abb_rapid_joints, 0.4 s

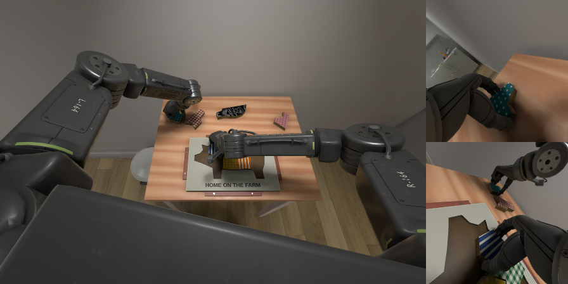R joints 67 17 -109 101 24 -55 75, 433 68 28, 0 1 -100, 81 58 0, 56, tips 12 4 104, 20 73 105, 5 72 105, -8 36 47, -18 35 43. L joints 82 24 -127 67 71 -77 141, 566 281 19, 0 0 -100, -7 -100 0, 52, tips 13 -5 105, 20 -70 105, 5 -71 105, -8 -33 55, -18 -33 50. Torso joints 757. Base. Head 12 60. Camera 120 15 631, 49 10 -87, 21 -98 0
T_ROB_R: MoveAbsJ [67.4,16.7,-108.8,100.7,24.5,-54.7,74.9], vmax, fine, tool0;
T_ROB_R: g_MoveTo 55.9;
T_ROB_R: Set_thumb [12.4,3.8,104.4];
T_ROB_R: Set_index [19.6,72.8,105.2];
T_ROB_R: Set_middle [5.2,71.7,105.4];
T_ROB_R: Set_ring [-8.2,36.1,47.1];
T_ROB_R: Set_little [-18.4,35.0,42.7];
T_ROB_L: MoveAbsJ [81.7,24.0,-126.7,66.5,70.6,-76.8,141.3], vmax, fine, tool0;
T_ROB_L: g_MoveTo 52.3;
T_ROB_L: Set_thumb [13.1,-5.5,104.7];
T_ROB_L: Set_index [20.3,-70.0,105.3];
T_ROB_L: Set_middle [5.4,-70.6,105.4];
T_ROB_L: Set_ring [-7.9,-33.5,55.2];
T_ROB_L: Set_little [-17.6,-32.9,49.7];
Set_torso [757.1];
Set_base [0.0,0.0,0.0];
Set_head [12.0,59.9];

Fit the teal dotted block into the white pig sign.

T_ROB_R: g_MoveTo 69.4;
T_ROB_R: Set_thumb [12.4,-1.8,104.5];
T_ROB_R: Set_index [19.6,79.8,105.2];
T_ROB_R: Set_middle [5.2,79.8,105.4];
T_ROB_R: Set_ring [-8.1,34.7,52.4];
T_ROB_R: Set_little [-18.5,34.1,47.7];
T_ROB_L: g_MoveTo 36.3;
T_ROB_L: Set_thumb [13.1,-14.0,104.6];
T_ROB_L: Set_index [19.4,-65.4,105.4];
T_ROB_L: Set_middle [5.4,-66.8,104.5];
T_ROB_L: Set_ring [-7.9,-33.5,54.2];
T_ROB_L: Set_little [-17.9,-33.6,49.0];
Set_base [0.0,-0.2,0.0];
